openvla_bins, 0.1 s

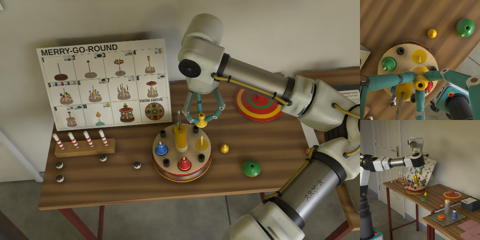R 62 -9 940, 4 59 81, 16 79 -58, 14, tips 0 -13 198, 11 7 198, -12 7 198. Base. Camera 979, -4 -58 -81

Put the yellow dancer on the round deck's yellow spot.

128 135 138 128 127 126 1 128 128 128 128 128 128 128 128 128 128 128 128
